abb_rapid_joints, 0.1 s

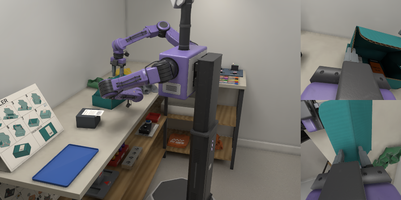R joints 121 14 60 87 -37 -83 -8, 528 -24 199, 9 0 -100, 100 5 9, 47. L joints 72 35 66 119 -164 -118 154, 523 101 112, 99 9 -9, 9 -99 4, 2. Torso joints 788. Base. Camera -544 1547 768, 43 -82 -37, -88 -47 1
T_ROB_R: MoveAbsJ [121.2,13.9,59.6,86.6,-37.4,-83.2,-8.2], vmax, fine, tool0;
T_ROB_R: g_MoveTo 46.6;
T_ROB_L: MoveAbsJ [72.4,34.9,65.9,118.7,-163.7,-117.6,153.8], vmax, fine, tool0;
T_ROB_L: g_MoveTo 1.9;
Set_torso [788.1];
Set_base [0.0,0.0,0.0];

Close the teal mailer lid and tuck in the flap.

T_ROB_R: MoveAbsJ [121.9,13.6,60.1,85.9,-35.4,-84.9,-8.0], vmax, fine, tool0;
T_ROB_R: g_MoveTo 46.9;
T_ROB_L: MoveAbsJ [73.9,35.4,64.3,119.2,-164.2,-116.5,153.5], vmax, fine, tool0;
T_ROB_L: g_MoveTo 17.9;
